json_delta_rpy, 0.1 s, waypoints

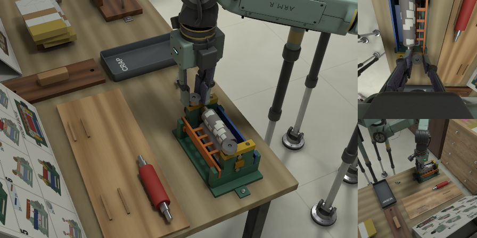R 691 -73 900, 0 0 -100, 92 -38 0, 25. Camera 1224 328 1514, -54 -44 -72, -65 76 2

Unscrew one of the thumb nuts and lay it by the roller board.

{"arm": {"position": {"x": -0.6, "y": -0.1, "z": 1.9}, "rotation": {"roll": 0.0, "pitch": 0.0, "yaw": 28.0}, "grip": 0.10}}
